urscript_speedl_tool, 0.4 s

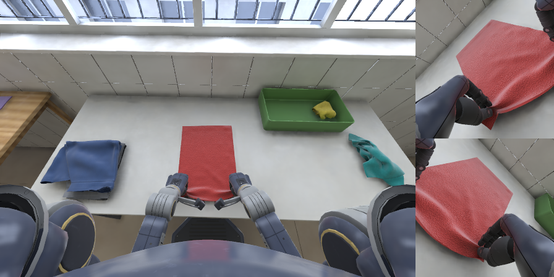R 108 672 166, 0 100 -6, -15 6 99, 0, tips 14 37 124, 20 51 126, 3 51 125, -12 47 122, -27 49 110. L -101 670 164, -2 100 -6, -13 -6 -99, 0, tips 15 -37 126, 21 -52 126, 5 -51 126, -12 -47 122, -27 -49 109. Base. Head 0 58. Camera 1484, 0 85 53, 100 0 0

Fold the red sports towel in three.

speedl(in_tool([-0.008, 0.059, -0.091, 0.46, -0.01, 0.01]), a=5) # right
rq_move(255) # right
set_thumb([0.002, 0.004, 0.001]) # right
set_index([0.000, -0.004, 0.000]) # right
set_middle([0.000, 0.000, 0.000]) # right
set_ring([0.000, 0.000, 0.000]) # right
set_little([0.000, 0.000, 0.000]) # right
speedl(in_tool([-0.007, -0.061, -0.091, -0.45, 0.01, 0.00]), a=5) # left
rq_move(255) # left
set_thumb([0.000, 0.000, 0.000]) # left
set_index([0.000, 0.000, 0.000]) # left
set_middle([0.000, 0.000, 0.000]) # left
set_ring([0.000, 0.000, 0.000]) # left
set_little([0.000, 0.000, 0.000]) # left
set_base([0.000, 0.000, 0.000])
set_head([0.00, 0.00])
